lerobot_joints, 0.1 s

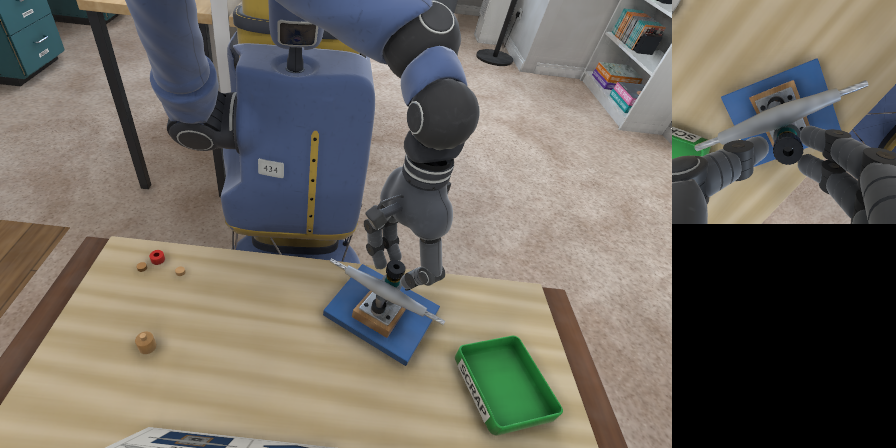R joints 155 -1 -120 100 -45 59 -14, 576 197 135, -1 0 -100, -85 -53 1, 29, tips 0 -27 176, 15 25 178, -15 25 178. Torso joints 226. Camera 1000 58 625, -72 6 -69, 0 100 8
{"j1.pos": 155.2, "j2.pos": -0.6, "j3.pos": -119.7, "j4.pos": 99.8, "j5.pos": -44.6, "j6.pos": 59.3, "j7.pos": -14.0, "grip.pos": 19, "thumb_x.pos": 0.0, "thumb_y.pos": -26.8, "thumb_z.pos": 176.4, "index_x.pos": 15.2, "index_y.pos": 25.1, "index_z.pos": 177.9, "middle_x.pos": -15.2, "middle_y.pos": 25.2, "middle_z.pos": 177.7, "t1.pos": 226.0}

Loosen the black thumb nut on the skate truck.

{"j1.pos": 152.4, "j2.pos": 0.5, "j3.pos": -115.8, "j4.pos": 99.1, "j5.pos": -52.2, "j6.pos": 57.7, "j7.pos": 9.3, "grip.pos": 20, "thumb_x.pos": 0.0, "thumb_y.pos": -26.4, "thumb_z.pos": 176.6, "index_x.pos": 15.2, "index_y.pos": 25.2, "index_z.pos": 177.9, "middle_x.pos": -15.2, "middle_y.pos": 24.9, "middle_z.pos": 177.6, "t1.pos": 225.4}
